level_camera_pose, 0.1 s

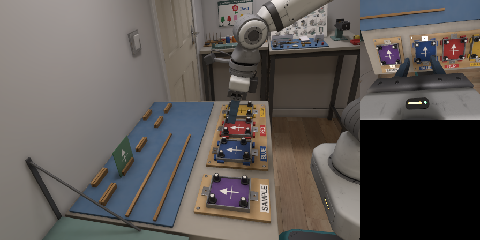R 105 341 617, -20 98 5, 26 0 97, 55. Base. Camera 506, -7 48 87, 99 13 0
R526585404480598505526500597055 B500500500

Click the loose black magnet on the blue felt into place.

R531587411490599503526500597032
